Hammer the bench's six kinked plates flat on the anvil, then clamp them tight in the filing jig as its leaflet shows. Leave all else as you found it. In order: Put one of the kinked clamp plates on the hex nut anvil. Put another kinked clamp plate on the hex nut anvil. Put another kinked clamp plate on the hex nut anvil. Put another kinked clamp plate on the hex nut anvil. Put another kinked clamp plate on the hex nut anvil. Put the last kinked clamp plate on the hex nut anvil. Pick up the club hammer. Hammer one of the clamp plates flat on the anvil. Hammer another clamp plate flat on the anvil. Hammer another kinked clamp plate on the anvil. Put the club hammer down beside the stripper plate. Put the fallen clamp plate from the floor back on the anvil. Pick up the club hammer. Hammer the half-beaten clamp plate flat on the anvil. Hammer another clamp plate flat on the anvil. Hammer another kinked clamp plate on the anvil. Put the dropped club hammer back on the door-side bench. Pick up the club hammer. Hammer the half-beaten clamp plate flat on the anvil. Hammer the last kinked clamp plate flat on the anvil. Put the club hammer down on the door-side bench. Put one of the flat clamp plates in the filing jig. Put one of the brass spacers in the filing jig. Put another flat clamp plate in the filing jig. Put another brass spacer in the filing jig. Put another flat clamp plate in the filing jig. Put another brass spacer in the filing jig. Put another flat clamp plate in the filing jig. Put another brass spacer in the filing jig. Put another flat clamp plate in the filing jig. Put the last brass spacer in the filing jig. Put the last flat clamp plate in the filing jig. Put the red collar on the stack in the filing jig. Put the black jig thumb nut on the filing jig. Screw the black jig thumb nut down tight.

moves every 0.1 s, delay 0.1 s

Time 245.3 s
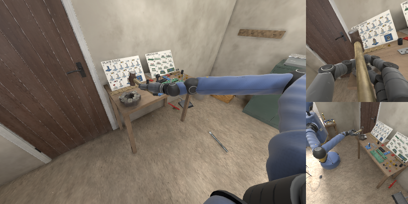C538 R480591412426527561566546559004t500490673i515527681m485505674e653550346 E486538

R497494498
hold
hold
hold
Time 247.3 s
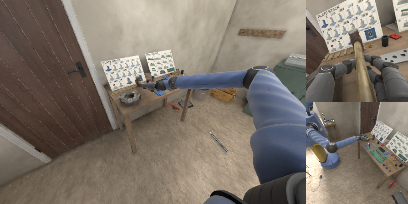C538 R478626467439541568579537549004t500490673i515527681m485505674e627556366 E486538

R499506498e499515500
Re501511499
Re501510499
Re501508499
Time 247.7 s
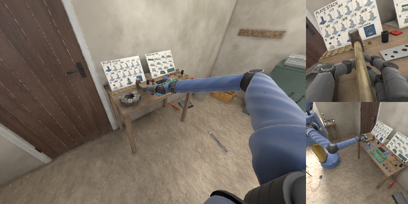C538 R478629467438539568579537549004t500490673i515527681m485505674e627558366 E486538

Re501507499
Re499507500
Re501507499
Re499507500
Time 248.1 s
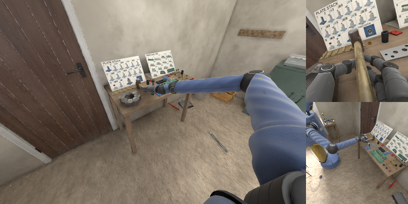C538 R478630467438539568579537549004t500490673i515527681m485505674e627559366 E486538

R500496498504500503500
hold
hold
hold
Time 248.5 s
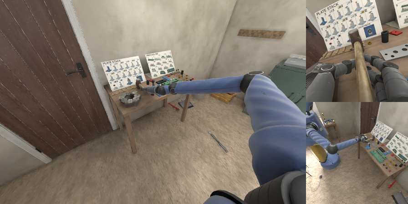C538 R478631467438538568578538550004t500490673i515527681m485505674e627559366 E486538

R499497499499500499500t500512493i500472490
Rt500505498i500488497m500497499
R499499498501500500500t500499500i500501500m500501500
Rt500498500i500502500m500502500
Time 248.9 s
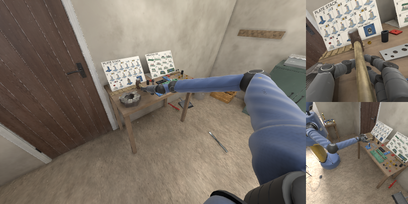C538 R478630467439541568579538549005t500489673i515528681m485506674e627558367 E486538

R500499499t500497500i500503500m500503500
Rt500496500i500503499m500504500
Rt500487502i500506498m500519502
Rt500480503i500510498m500524502
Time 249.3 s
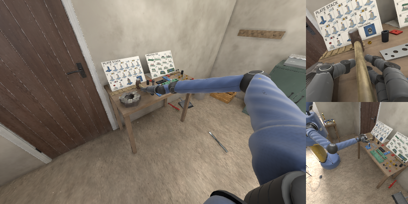C538 R478631467438540568578538549017t500483673i515532680m485512675e627559367 E486538

Rt500482503i500505498m500530502
Rt500488502i500501499m500526501
Rt500494501i500498499m500509501
Rm500498501
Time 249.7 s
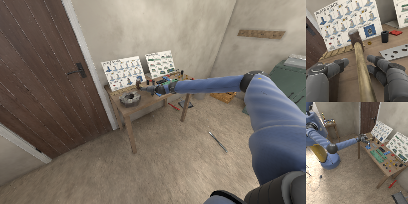C538 R478630467438539568579538549053t500465676i515537678m485543678e627559367 E486538

Rm500493500
Ri500499500m500495500
Rm500496500
Rm500496500
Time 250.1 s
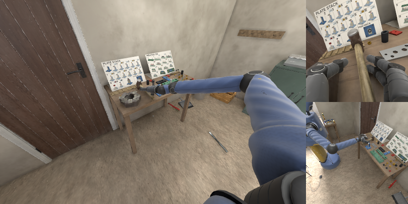C538 R478631467438539568579537549050t500464677i515536678m485537678e627559367 E486538

Rm500496500
hold
Rm500497500
hold
hold
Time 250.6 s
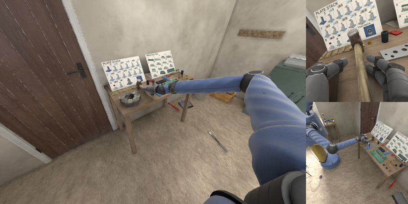C538 R478631467438539568579537549049t500464677i515536678m485535678e627559367 E486538

hold
hold
Rm500499499
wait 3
Rm500501500
R500499499500500499500
R501499499
R501499500500500499500
hold
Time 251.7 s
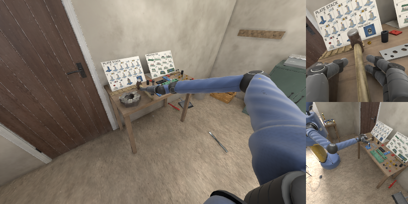C538 R479631467439540568579537549049t500464677i515536678m485535678e627559367 E486538

R499498499
hold
R499500499501501501500t500502500i500499500m500499500
R500506499505501502500t500509498i500493499m500494499
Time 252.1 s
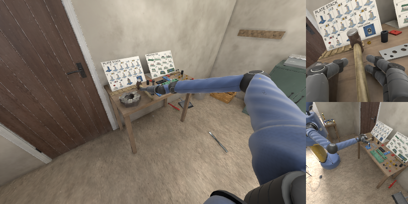C538 R478631467439540569579537549049t500464677i515536678m485535678e627559367 E486538

R501510499507501503500t500503500i500498500m500499500
R501509499507502503500t500510498i500491499m500492499
R500504500505501503500t500497501i500501500m500501501
R500502499
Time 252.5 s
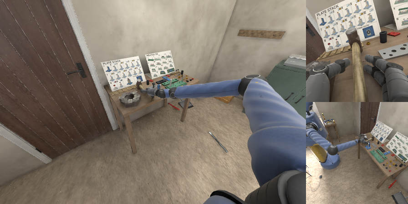C538 R479635467439532572578536551035t500472675i515529677m485529677e627565366 E486538

R500499499
hold
hold
Rt500505500i500496500m500495500
hold
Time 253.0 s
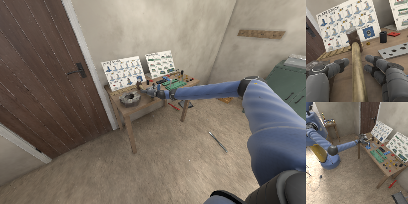C538 R479635468439531573578536551043t500467676i515533678m485532678e627566366 E486538

Rt500505500m500495500
Rt500505500i500496500m500495500
Rt500505500i500496500m500495500
Rt500505500i500496500m500495500
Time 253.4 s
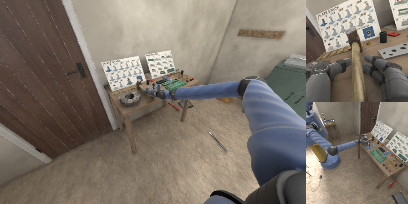C538 R479635468439531573578536551031t500473676i515528678m485526678e627566366 E486538

Rt500505500i500496500m500495500
Rt500505500i500496500m500495500
Rt500499500i500496500m500495500
Rt500499500i500496501m500495500
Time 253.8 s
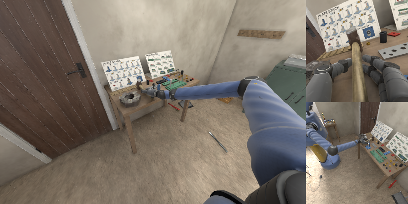C538 R479635468438531573578536551021t500478677i515523678m485520678e627566366 E486538

Ri500496501m500495500
Ri500496500m500495500
Ri500494500m500500499
Rt500503499i500498499m500498499
Rt500506498i500497498m500496498
Rt500507498i500497498
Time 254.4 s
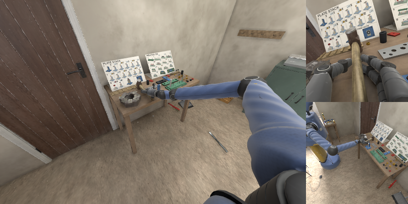C538 R479635468439531573578536551016t500478676i515519678m485516678e627566366 E486538

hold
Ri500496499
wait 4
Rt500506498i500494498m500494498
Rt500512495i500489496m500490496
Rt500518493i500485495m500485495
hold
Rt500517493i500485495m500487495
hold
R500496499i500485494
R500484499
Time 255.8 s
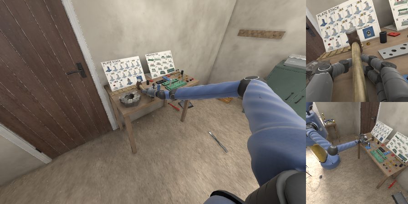C538 R479635468439531573578536551013t500480676i515518678m485514678e627566366 E486538

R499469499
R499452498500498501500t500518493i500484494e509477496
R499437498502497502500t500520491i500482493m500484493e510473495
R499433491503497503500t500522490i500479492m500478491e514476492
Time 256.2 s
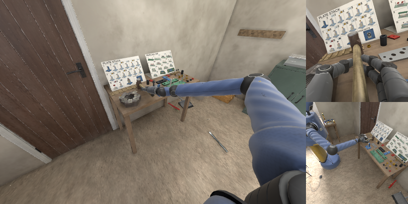C538 R479623467438533571578536551016t500481676i515519678m485520680e630556364 E486538

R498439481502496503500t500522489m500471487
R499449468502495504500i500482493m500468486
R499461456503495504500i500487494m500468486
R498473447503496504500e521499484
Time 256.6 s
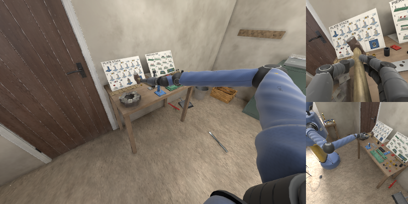C538 R479602457434533567575538555015t500483675i515514677m485526681e638548359 E486538

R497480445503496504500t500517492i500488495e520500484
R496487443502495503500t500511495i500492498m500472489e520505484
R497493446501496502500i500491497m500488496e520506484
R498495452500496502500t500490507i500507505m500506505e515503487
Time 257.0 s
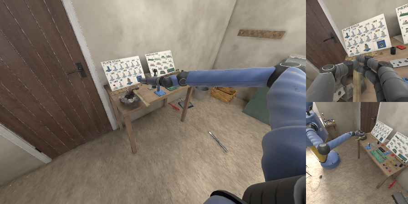C538 R478593433429529564570539560000t500495670i515504673m485504674e645547354 E486538

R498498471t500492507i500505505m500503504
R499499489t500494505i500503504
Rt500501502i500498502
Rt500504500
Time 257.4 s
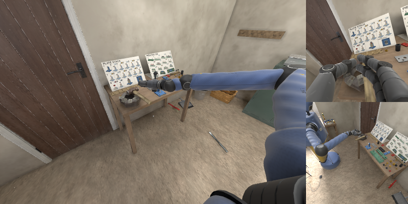C538 R478593426428529563569540561000t500487676i515509678m485507678e647547352 E486538

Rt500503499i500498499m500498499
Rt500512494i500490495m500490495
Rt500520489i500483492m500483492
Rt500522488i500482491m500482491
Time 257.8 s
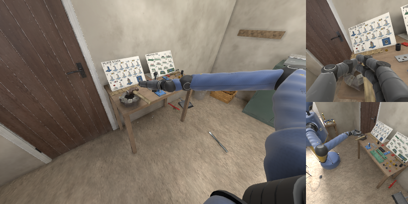C538 R478593426427529563568540561000t500493675i515504677m485504677e647547352 E486538

Rt500515492i500488494m500488494
Rt500509496i500493497m500493497
Rt500503498i500498499m500498499
R499499496497500497500t500495501i500507502m500506502
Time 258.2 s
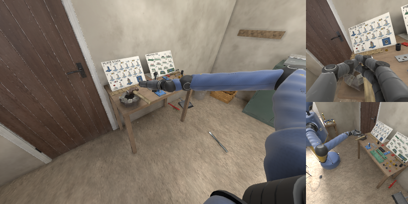C538 R478593426427529563568540561000t500493675i515504677m485504677e647547352 E486538

R499500493493501492500t500468507i500532507m500532507
R498500491489501488500t500436505i500564505m500563505
R498499491488501487500t500441502i500566500m500567500
R499499493487502486500t500456496
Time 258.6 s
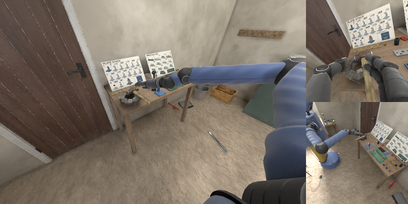C538 R478594423433545558574538556095t500440682i515557684m485557684e643537354 E486538

R500500493487502485500t500477495i500523494m500524494
R499499494486502485500i500509497m500509497e470462514
R499499494486502485500m500503498e469462513
R499499494487502485500e466464513
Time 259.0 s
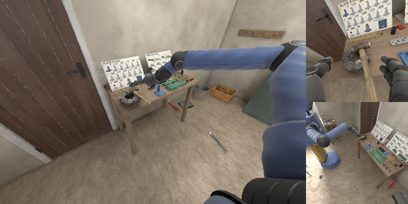C538 R478595421444567549582533548139t500418677i515579678m485580678e632522360 E486538

R499500494487501485500t500501500e465467512
R498500494487501485500
R498499495487502485500
R498500495487502485500
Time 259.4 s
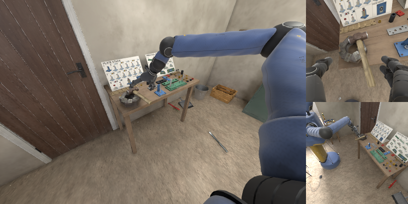C538 R478596418460584537588524541138t500419677i515580678m485579678e617510364 E486538

R499501494487502485500
R498501494487501486500
R498500494487501486500
R498501494487501486500e452477508
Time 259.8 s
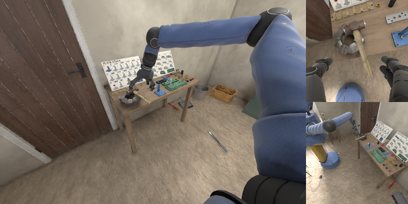C538 R479597416477595521592514536138t500419677i515580678m485579678e601502368 E486538

R498502493487501485500e447470504
R498502492487501486500e446468500
R498502491489501487500e448471498
R499501494492501491500e462480498
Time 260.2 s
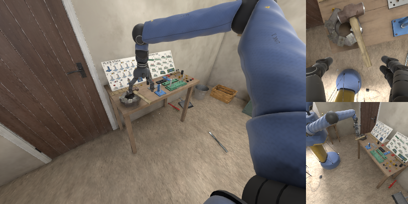C538 R479599413496600503594503533138t500419677i515580678m485579678e581489368 E486538

hold
hold
R500498499500500499500
hold
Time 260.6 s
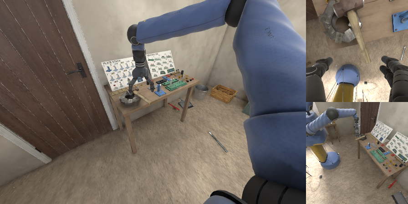C538 R479599412500600500595500533138t500419677i515580678m485579678e576487368 E486538

hold
B501498502
B503492506
B507484512
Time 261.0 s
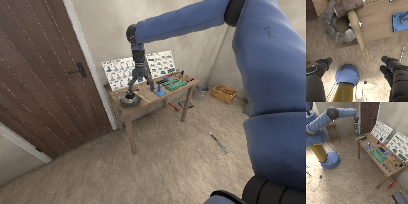C538 R480599412500600500595500533138t500419677i515580678m485579678e576486369 E486538

R501500500 B511476518
B514468524
B517461530
B520456534
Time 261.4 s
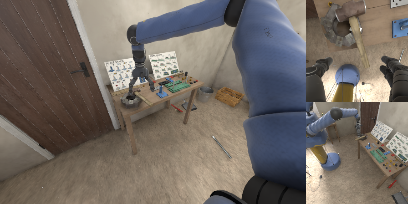C538 R480599413500600500595500533138t500419677i515580678m485579678e576487366 E486538

B523451538
B525446542
B526443544
B527442544
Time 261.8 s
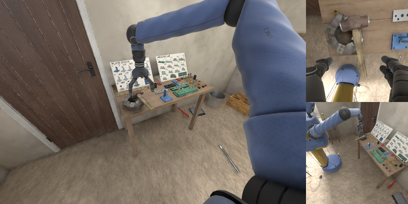C538 R479599413500600500595500533138t500419677i515580678m485579678e576487368 E486538

B527442545
B526443544
B526444543
B525448540
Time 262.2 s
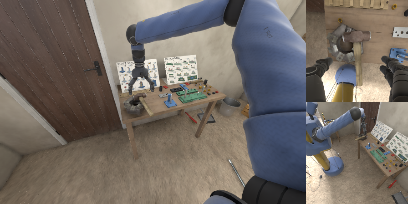C538 R479599412500600500595500533138t500419677i515580678m485579678e575486368 E486538

B522453537
B519458532
B516464528
B513472522
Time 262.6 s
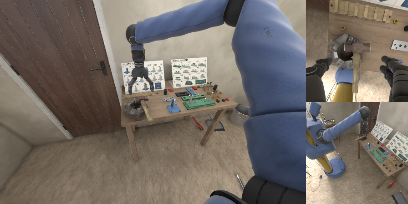C538 R479599412500600500595500533138t500419677i515580678m485579678e575486368 E486538

B509479516
B506487510
hold
hold
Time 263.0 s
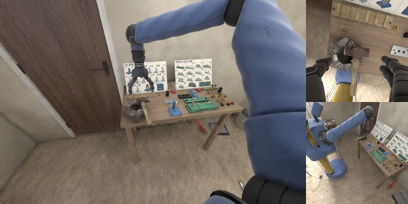C538 R479599412500600500595500533138t500419677i515580678m485579678e575486367 E486538

hold
R500511501
R500524503500501500500
R499532503500502500500
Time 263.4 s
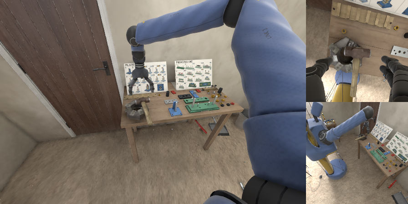C538 R479604413500600500595500532138t500419677i515580678m485579678e575489370 E486538

R498530503
R498525501
R499517501501501500500
R499509500
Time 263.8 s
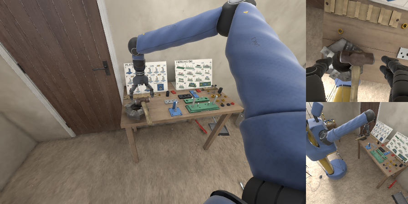C538 R479615414501600500595500531138t500419677i515580678m485579678e574496373 E486538

hold
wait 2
Rt500505500i500496500m500495501
hold
Ri500496500
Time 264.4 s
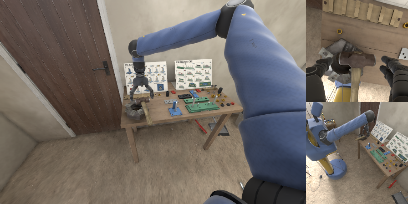C538 R479616414500600500595500530134t500421677i515578678m485577678e574496373 E486538

Rt500498500i500501500m500499500
Rt500505502i500495501m500495501
Rt500501500i500498500m500499500
Rt500507501i500494501m500495501
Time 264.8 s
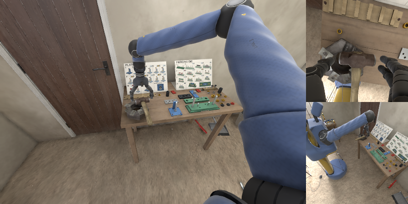C538 R479616414500600500595500530125t500425678i515573679m485573679e574496373 E486538

Rt500517501i500487501m500487501
R500504498t500502500i500499500m500499500
R500513498500501501500t500494499i500505499m500505499
R501519499t500488498
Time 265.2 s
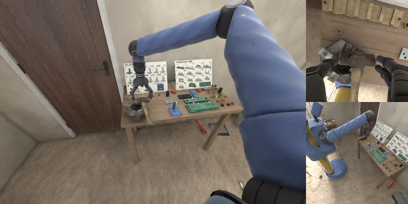C538 R479618414500600500595500530117t500430678i515570679m485569679e575498374 E486538

R501518499499501500500t500494498
R500511499e497506503
R499504498
R499499498
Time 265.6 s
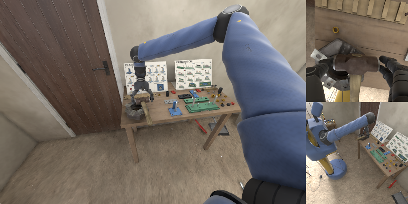C538 R479624414500600499596500529127t500424676i515574679m485573679e574500375 E486538

hold
hold
hold
Rt500509501i500497500m500497500
Ri500496500m500496500
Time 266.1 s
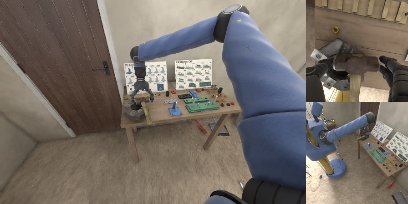C538 R479624414500600499596500529121t500428677i515573678m485572678e574500375 E486538

Rt500507500
Rt500497500i500496500m500496500
Rt500495500i500496500m500496500
Rt500496500i500496500m500496500
Ri500496500m500496500
Ri500496500m500496500
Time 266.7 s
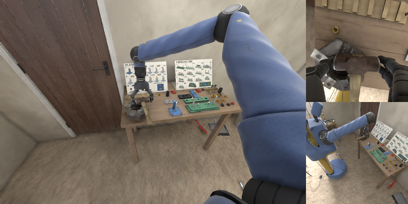C538 R479624414500600499596500529117t500427677i515566678m485566678e574500375 E486538

Rt500502500i500501500m500501500
Rt500510501i500495501m500495501
Rt500520501i500487501m500487501
Rt500529500i500478500m500478500
Rt500529499i500477500m500477500
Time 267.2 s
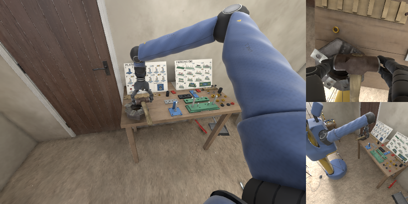C538 R479624414500600499596500529110t500433677i515565678m485565678e574500375 E486538

Rt500530499i500475500m500475500
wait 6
R499489499
R499481499
R499475499
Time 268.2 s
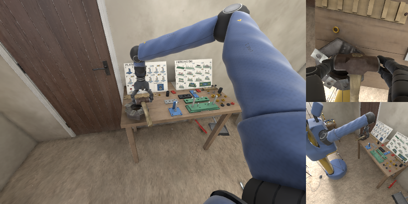C538 R479622414500600500596500529109t500432677i515565679m485565679e575499374 E486538

R499471498
R499478498
R499488499500500500500
hold
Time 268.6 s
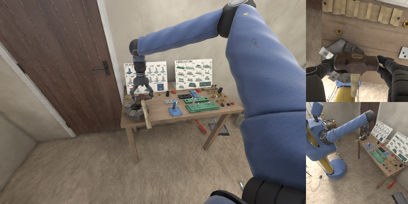C538 R479615414500600500596500529109t500432677i515564679m485564679e575496373 E486538

hold
hold
hold
R497494498500498500500
R495494497500495500500
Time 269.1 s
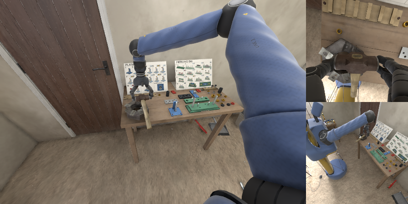C538 R479616414500600500596500529109t500432677i515564679m485564679e575496373 E486538

R493495496500492500500
R491495496500489500500
R490494494500487500500
R489493493501486500500
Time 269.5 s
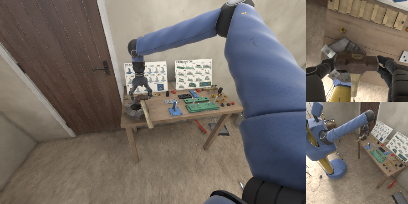C538 R476616413500600500591500542109t500432677i515564679m485564679e572495372 E486538

R489493491502486501500
R490493490502486502500
R492491490503487503500
R494490490505489504500
